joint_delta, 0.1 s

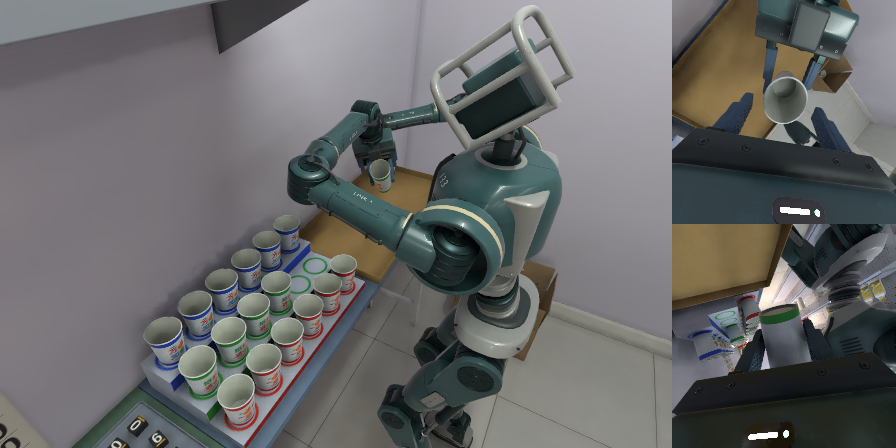R joints 91 61 -102 94 -29 86 94, 372 -194 1053, -50 72 -48, -86 -46 21, 52. L joints 102 3 -85 91 -76 70 30, 374 -163 1118, -2 -43 -90, -85 -47 24, 82. Torso joints 435. Base. Camera -64 815 1703, 41 -69 -60, -86 -51 -1

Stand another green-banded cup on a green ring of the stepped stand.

R500500500500500500500499 L482487488489490487494500
